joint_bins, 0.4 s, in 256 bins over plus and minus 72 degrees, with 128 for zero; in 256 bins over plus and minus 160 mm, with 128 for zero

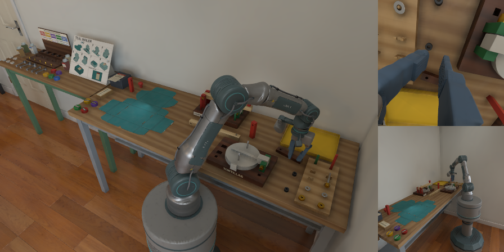R joints 35 21 98 -1 63 -37, 458 -302 111, -3 1 -100, -4 100 1, 23. Torso joints 62. Base. Camera -508 -497 987, 60 50 -62, 63 -78 -2

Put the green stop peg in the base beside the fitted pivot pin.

129 150 92 129 140 128 65 128 128 128 128
